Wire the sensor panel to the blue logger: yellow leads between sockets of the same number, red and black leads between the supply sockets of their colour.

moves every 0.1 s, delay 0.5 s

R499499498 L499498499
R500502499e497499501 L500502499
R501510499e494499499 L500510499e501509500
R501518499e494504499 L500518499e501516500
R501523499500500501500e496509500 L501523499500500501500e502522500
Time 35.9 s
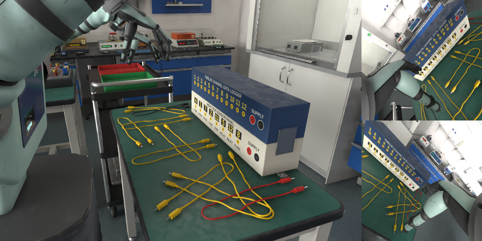C523 R476528403500600500596500527081t513490603i518589604m503590605e487477329 L463547490500600500404500474080t513510603i518411604m503410605e372530498

R500523499e497512501 L500523499e502524500
R499520499e497513502 L499520498e501525500
R498516498e497513501 L498516498500500499500e501525500
R497509497500500499500e496511499 L497508498e502522500
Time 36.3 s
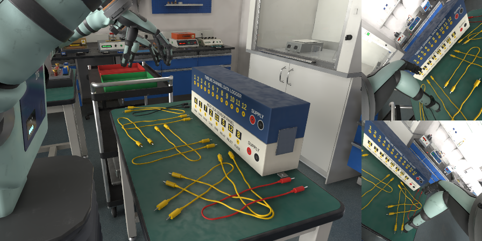C523 R477532403500600500596500527081t513490603i518589604m503590605e486477329 L463551490500600500404500474080t513510603i518411604m503410605e372531498

R496501497e495504499 Le501510500
R497497498501500499500e496499500 L498497498
hold
R499500499500500500500
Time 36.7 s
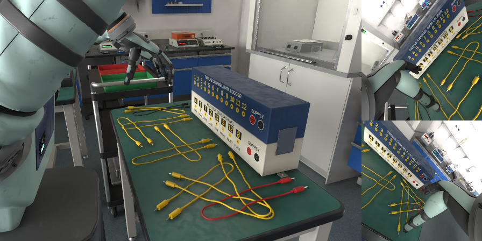C523 R477543403499600500596501527081t513490603i518589604m503590605e485482329 L463561490499600500404499474080t513510603i518411604m503410605e373542498

R500500499
hold
Ri499500500m500493500
Ri497500500m500474495
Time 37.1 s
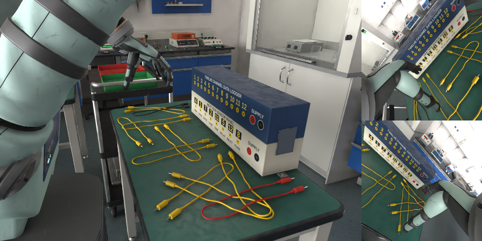C523 R476544403500600500596500527081t513490603i518589604m503590605e482484328 L463563490500600500404500474080t513510603i518411604m503410605e373547498

Ri496500500m501455478
Ri496500500m502457461
Rm500475465
Rm500492482
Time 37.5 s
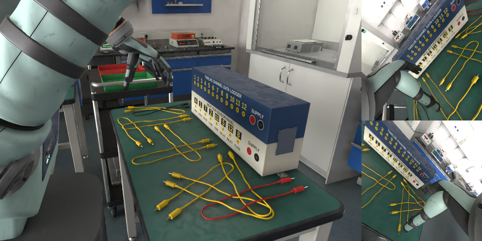C523 R476544403500600500596500527081t513490603i518589604m503589605e483484329 L462563490500600500404500474080t513510603i518411604m503410605e373547498

Rm501498494
Rm501499496
hold
Li499500500m500507500
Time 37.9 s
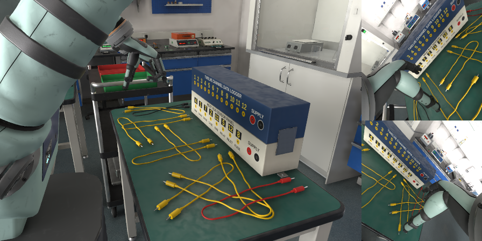C523 R476544403500600500596500527062t513490603i514588604m504540576e483484329 L462563490500600500404500474080t513510603i518411604m503410605e373547498

Li497500500m500525495
Li496500500m501545478
Li496500500m502543461
Li498500500m500526464
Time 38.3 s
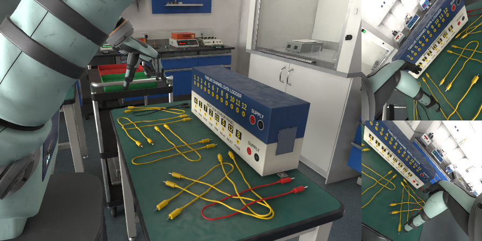C523 R476544403500600500596500527060t513489603i513588604m505536564e483484329 L462563490500600500404500474080t513510603i518411604m503410605e373547498

Lm500508482
Lm501502492
hold
hold
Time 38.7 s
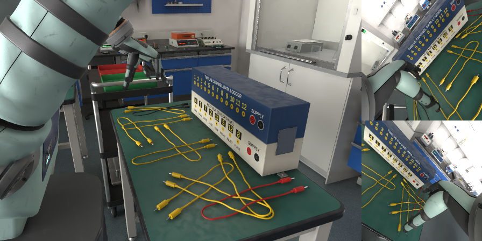C523 R476544403500600500596500527060t513489603i513588604m505536562e483484329 L462563490500600500404500474068t513510603i515411604m505447593e373547498

R499499498500500501500 Lm500500499
R497501497500501504500
R495503496500501507500e503502498
R493504495501501510500e504502495
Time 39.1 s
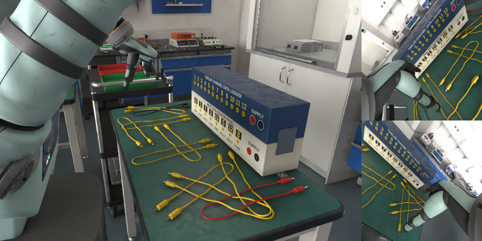C523 R476544403500600500596500527060t513489603i513588604m505536562e483484329 L462563490500600500404500474061t513511603i513411604m505463564e373547498

R490504494501502513500e507504493
R488504493501503517500e508506492
R485504493502504521500e510507490
R482502493503506525500e511508488
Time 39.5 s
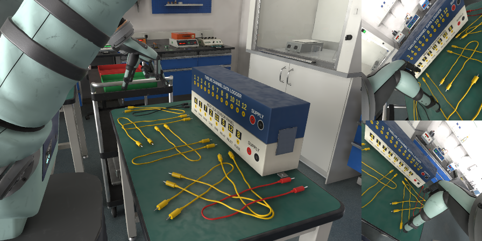C523 R476545402496600500597504526060t513489603i513588604m505536562e483485328 L462563490500600500404500474061t513511603i513411604m505464562e373547498

R479498494503507528500e511509486
R477494495504508530500e512511485
R476488497506510533500e513512482
R477480499507512537500e514514480
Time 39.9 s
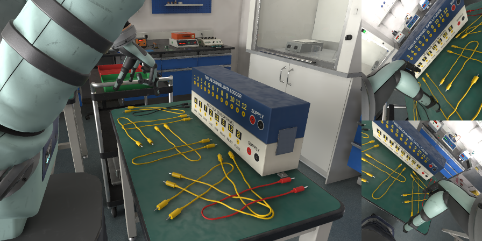C523 R470547400474596503594525523060t513489603i513588604m505536562e486486325 L462563490500600500404500474061t513511603i513411604m505464562e373547498

R481473502508515539500e513515479
R488465505509518541500e512516477
R496457507509521544500e512518476
R508451509509523545500e511519475
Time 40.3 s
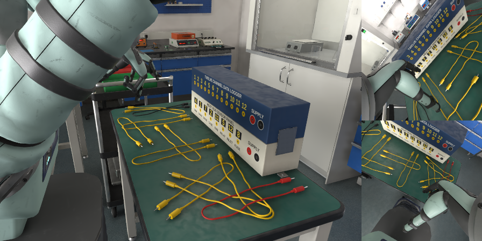C523 R460546399437576514577562516060t513489603i513588604m505536562e490490319 L462563490500600500404500474061t513511603i513411604m505464562e373548498

R522449509508526546500e509519474
R537449508507529548500e507520472
R552453504505531549500e504519472
R566462499503532550500e503521471
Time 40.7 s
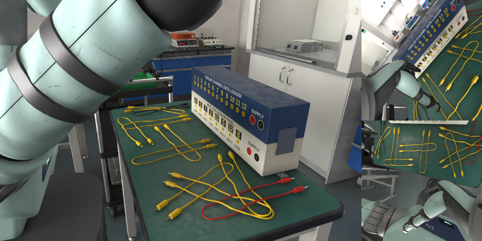C523 R452531402412525541533594513060t513489603i513587604m505536562e495495309 L462563490500600500404500474061t513511603i513411604m505464562e373547498

R577473493501533550500e501520472
R585486485499534550500e499521471
R588499477498534550500e496519471
R587511468497534548500e493517471
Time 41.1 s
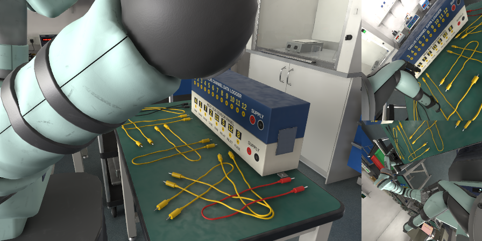C523 R465507407442463572471593524060t513489603i513587604m505536562e498503297 L462563490500600500404500474061t513511603i513411604m505464562e373547498

R584519458494535546500
R576522447492536543500e488511475
R563521439490535537500e487511475
R547517435488531532500e485505479
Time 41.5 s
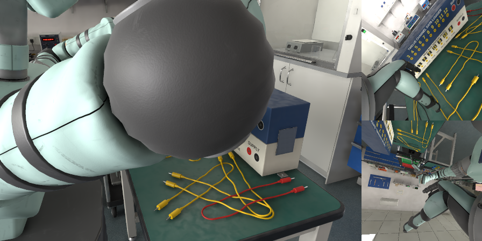C523 R503497403521447582433553552060t513489603i513587604m505536562e498511284 L462563490500600500404500474061t513511603i513411604m505464562e373547498

R530512435487526527500e485501483
R516509437486522524500e485501484
R505506440487518522500e485499486
R496504444488514519500e486499488
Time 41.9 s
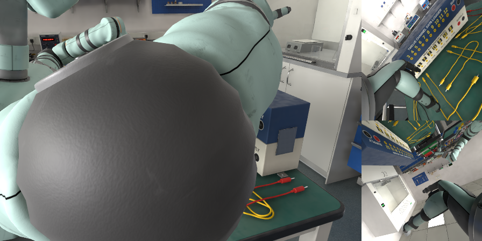C523 R540508382582489555446516583060t513489603i513587604m505536562e493516272 L463563490500600500404500474061t513511603i513411604m505464562e373548498

R489502448488510518500e487500489
R484501452488507516500e489501491
R482499457489505514500e490499493
R482498462491503512500e490499493
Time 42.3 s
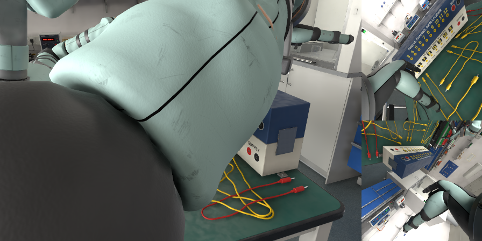C523 R551515353592532520473516595060t513489603i513587604m505536562e486518263 L462563490500600500404500474061t513511603i513411604m505464562e373548498

R482497466492502510500e492501494
R483496470493501508500
R485496476494500507500
R487496480494500505500
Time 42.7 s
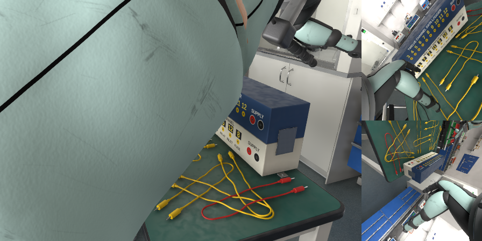C523 R545518331582557501480526594060t513489603i513587604m505536562e479518258 L462563490500600500404500474061t513511603i513411604m505464562e373548498

R490497485496500504500
R493497490497499503500
R496498494
hold
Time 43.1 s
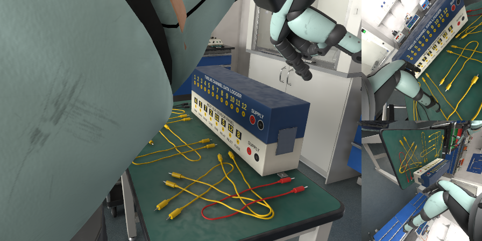C523 R537517317573568493478533592060t513489603i513587604m505536562e474518254 L462563490500600500404500474061t513511603i513411604m505464562e373548498

hold
R499498499
hold
hold
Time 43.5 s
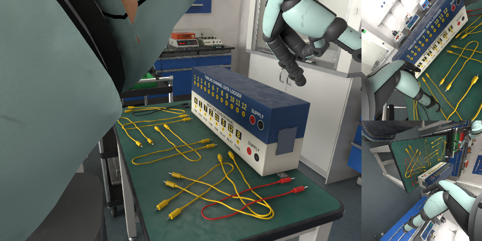C523 R534517311570571490475537589060t513489603i513587604m505536562e472518253 L462563490500600500404500474061t513511603i513411604m505464562e373547498

L500498499
L502499498501503500500
L504499497501505500500e506503503
L506498495501508500500e510505504
L508498494502510501500e512503505
L510498492502513501500e516501505
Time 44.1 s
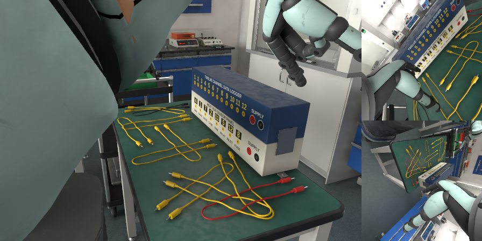C523 R534517311570571490475537589060t513489603i513587604m505536562e472518253 L463563490500600500404500474061t513511603i513411604m505464562e373547498

Re501501500 L513496490503515501500e518502506
L514495490504517500500e521502507
L515493489505519500500e522499506
L516491488506521500500e525496506
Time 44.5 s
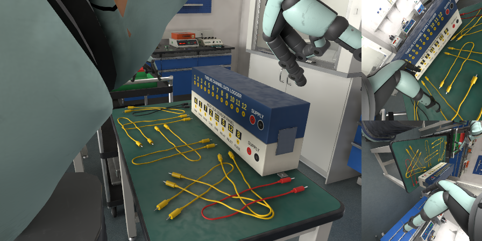C523 R534517311570571490475537589060t513489603i513587604m505536562e471517253 L465563488499600502401500483061t513511603i513411604m505464562e376548499

L517488488507522500500e526494506
Re500499499 L517486489508523500500e526491504
L515484489510524500500e526490504
L514481489511524499500e525487502
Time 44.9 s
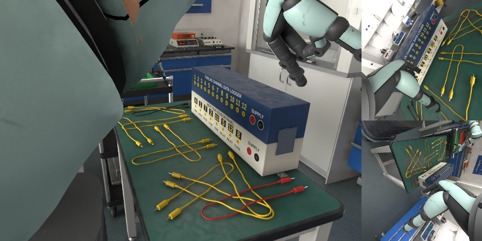C523 R534517311570571490475537589060t513489603i513587604m505536562e472518253 L471562484499600507400498507061t513511603i513411604m505464562e383549501

L513479491511523498500
L512476493511523498500
L510474495512522497500e516481498
L508473496512521496500e510479497
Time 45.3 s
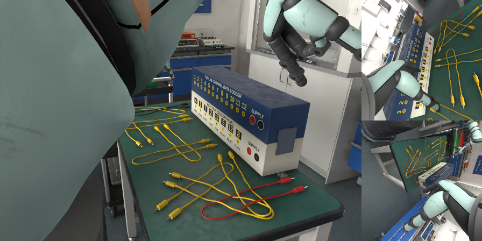C523 R534516311570571490475537589060t513489603i513587604m505536562e472518253 L479557480502598519409494540061t513511603i513411604m505464562e395546503

L505472498512519497500e510479496
L503471500511518497500e508481496
L501471501510517496500e504480495
L500473501509515495500e500482495
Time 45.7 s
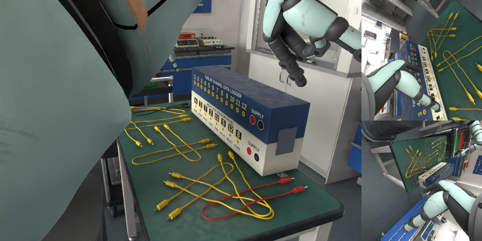C523 R534517311570571490475537589060t513489603i513587604m505536562e472518253 L486547477514593533428486568061t513511603i513411604m505464562e404539503

R498499500 L498474502509513495500e499486496
L496475503508512496500e499487496
L496478503507511496500e497488496
L496481503506509496500e497491497
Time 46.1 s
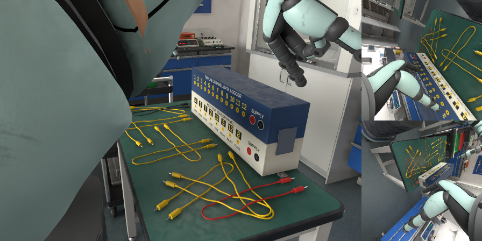C523 R534517311570571490475537589060t513489603i513587604m505536562e472518253 L489535477530585543449476583061t513511603i513411604m505464562e408529501

L495483502505508497500e498494498
L495486502503507498500e498494498
L496490502502505498500e498495498
L497492501502503498500
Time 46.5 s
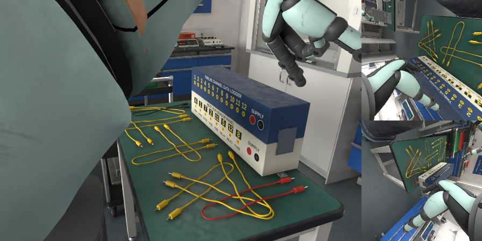C523 R533517311570571490475537589060t513489603i513587604m505536562e472518253 L488524478544577546465468588061t513511603i513411604m505464562e407522499

L498495500
hold
hold
hold
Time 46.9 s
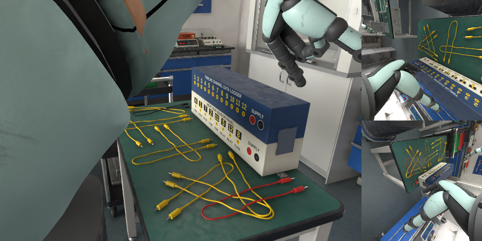C523 R533517311570571490475537589060t513489603i513587604m505536562e472518253 L487518479553573544474464590061t513511603i513411604m505464562e405519498

hold
L498498500
L497497500
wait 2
R499498501i500499500 L500500499
R498497506t500506501i500494501 L502505497t500494501i499506501
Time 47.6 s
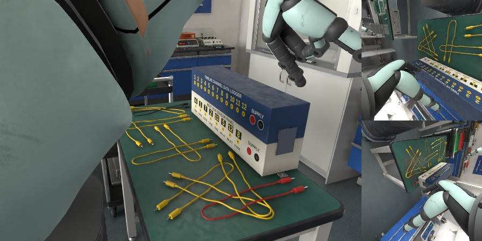C523 R534517311570571490475537589060t513489603i513587604m505536562e472518253 L487517479554571544475463590061t513511603i513411604m505464562e405518498

R497496513499501501500t500511501i500489501 L504512495499499499500t500489501i499511501
R496494524498501502500t500512501i500490500e516492514 L509523493497499499500t500488501i500511501
R495491533498501503500t500513500e522489521 L513533490496498499500t500487500i500512500
R494490541498502503500t500512500i500493499 L515540488495498498500t500488500i500512500
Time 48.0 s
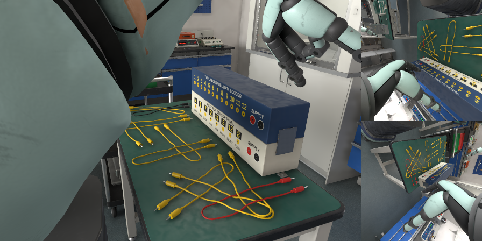C523 R533517311570571490475537589060t513489603i513587604m505536562e472518253 L486516479554571544475463590061t513511603i513411604m505464562e404518498

R493490545498502503500t500512500i500491500 L517544487494498498500t500488500i500512500
R493489545498502503500t500512500i500490500 L518546486494498498500t500488500i500512500
R493489545498502503500t500510500i500488500 L517546485494497498500t500490500i500512500
R493489545498501503500t500508500i500488500 L517545484494497497500t500492500i500508500
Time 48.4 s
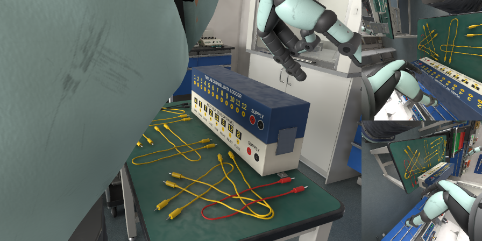C523 R533516317568572488475538589044t513499605i513575606m505536562e476517257 L489523477554572544474465590046t513501605i513421605m505464562e403519498

R493489544498501503500t500508500i500493500 L518545484495498497500t500492500i500505500
R493490544498502504500t500503500i500496500 L518546485495498498500t500497500i500504500
R493490544498502504500t500504500 L518546485494497498500t500496500e522514503
R493490541498501503500t500507498i501490497m500500499 L518546484494497497500t501490497i502512497m500500499e522516503
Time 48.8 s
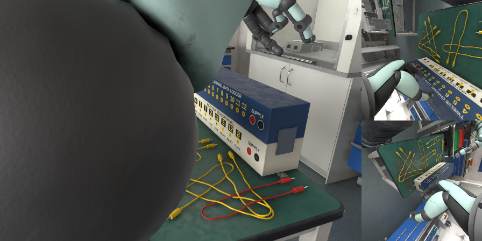C523 R531512336564575484476540589025t513513605i513566606m505536562e488510270 L497542471554574540470473591024t513487605i513436605m505464562e403522499

R494491536498501502500t500502500i500499500m500501500 L517545484495498497500t500498500i500501500m500499500
R496493526499501501500 L517546485495498497500m500500501
R497495515i499504501m500500501 L516546486495497497500m500500501
R498497505500500500500 L514543486495497498500
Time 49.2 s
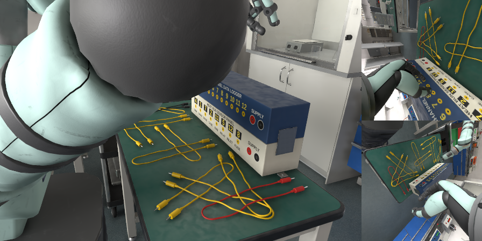C523 R529508356558578479476542588011t513522605i513555606m505536562e494502289 L505563465555575537465481592011t513478605i513444606m505464562e409527501

L512538488496498498500
L509528492497498498500
L505517494498499498500
L501508497
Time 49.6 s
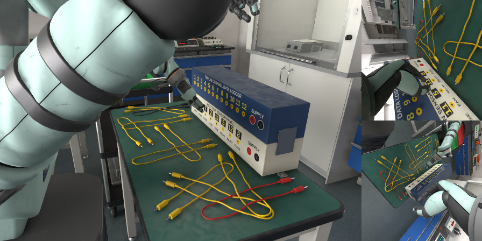C523 R527504373554580475476544587007t513525604i513552605m506537562e495496305 L514584459556576532461490592005t513474604i513449605m505463562e419535501

hold
hold
R499499499
hold
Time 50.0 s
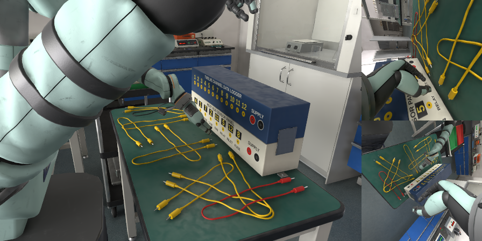C523 R527504374554580474476544587008t513524605i513554605m506537563e495496307 L519601454557577529457497590007t513475605i513447605m505463563e426547501

hold
R498498498 L500498499
R498497497 L500498498
hold
hold
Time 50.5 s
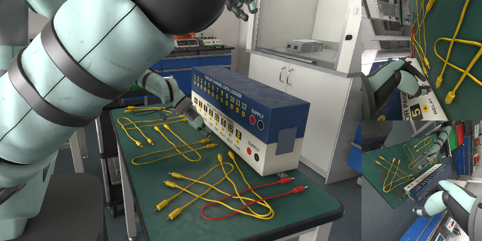C523 R527504374554580475476544587008t513524605i513554605m506537563e495496307 L520603454558576529457498590007t513475605i513447605m505463563e427549501

hold
L499502499
L499507499
L500513500500501500500
L500517500500502500500
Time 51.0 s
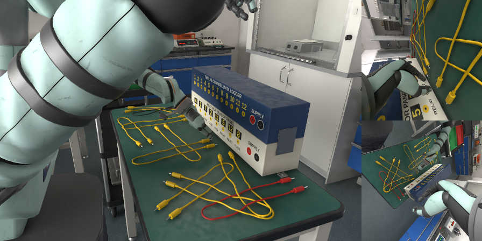C523 R526504374554580475476544587008t513525605i513554605m506537563e495496307 L520603453558576529457498590007t513475605i513447605m505463563e427549501

R499499499 L499517500
L499514499
L499508499
L499504499
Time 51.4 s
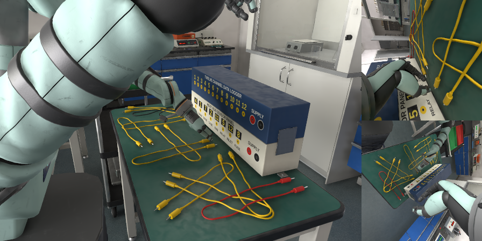C523 R526504374554580475476544587008t513524605i513554605m506537563e495496307 L520606453558576529458498591007t513475605i513447605m505463563e427550501

Li500499500
hold
hold
Li500498500
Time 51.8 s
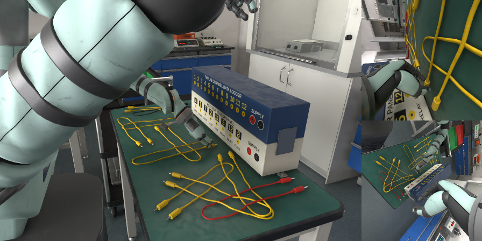C523 R526504374554580475476544587008t513525605i513554605m506537563e495496307 L520613454558577528459498591007t513475605i513447605m505463563e428555500

Lt500496500i500502500
Lt500494500i500504501
hold
Lt500494500i501506500
Lt501496499i501506498m500500499
Lt501490496i502512495m500500497
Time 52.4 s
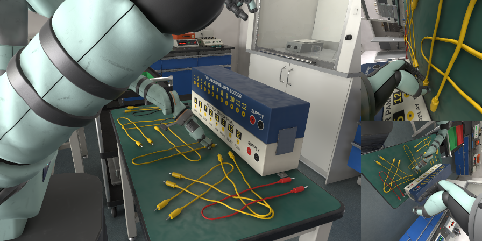C523 R526504374554580475476544587008t513524605i513554605m506537563e495496307 L520614454558576528459498591008t513475605i513447605m505463563e428556500

Lt502484494i503517493
Lt502484494i503518493m500500497
Lt502484494m500500497
hold
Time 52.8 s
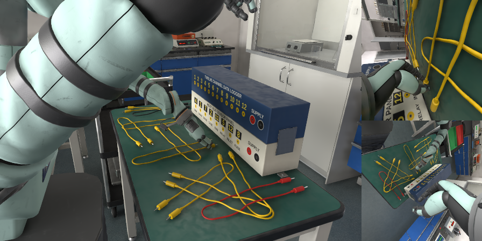C523 R526504374554580475476544587008t513524605i513554605m506537563e495496307 L520614453559576527459499591003t512472605i513449607m505463563e428556500

Lm500500497
hold
hold
L499497500m500500498
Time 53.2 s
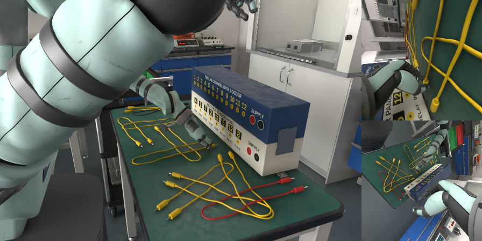C523 R526504374554580475476544587008t513524605i513554605m506537563e495496307 L520614453559576527459499591001t513470604i513450606m505463560e428556500

L499493500
L499485500t502487495i503515494m500500498
L498479500t501492497i502511496m500500498
L495476503500501500500t501493498i502509497
L491476508499502500500
